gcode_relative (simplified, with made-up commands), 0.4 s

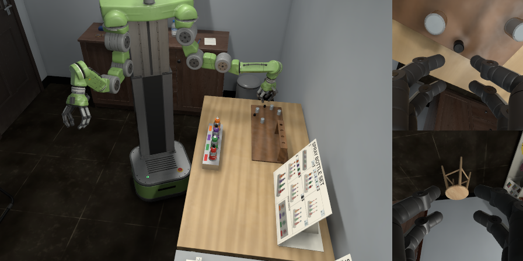R 522 -468 289, 43 -26 -87, 52 85 0, 40, tips 18 -28 146, 18 28 147, -18 28 146, -18 -28 146. L 278 673 63, -15 -2 -99, 8 -100 0, 30, tips 18 22 146, 18 -23 147, -18 -23 147, -18 23 147. Base. Camera 1798 -293 1254, -72 24 -65, 30 95 2

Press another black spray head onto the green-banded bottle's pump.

T1 G91 G1 X0.0 Y0.0 Z0.0 A0.0 B0.0 C0.0 S40.4
T2 G91 G1 X1.1 Y-0.8 Z-24.6 A0.0 B0.0 C0.0 S29.9
